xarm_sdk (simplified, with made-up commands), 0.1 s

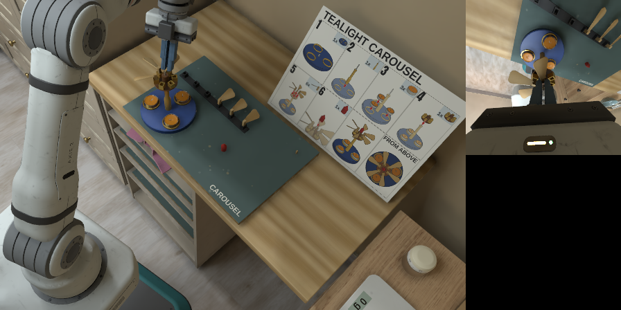R 535 90 176, -40 -12 -91, 31 -95 -1, 5. Camera 3 -403 938, 46 25 -85, 56 -83 7
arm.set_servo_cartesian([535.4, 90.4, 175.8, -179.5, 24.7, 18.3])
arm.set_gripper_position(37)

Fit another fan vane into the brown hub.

arm.set_servo_cartesian([535.6, 90.4, 175.5, -179.5, 24.7, 17.8])
arm.set_gripper_position(153)
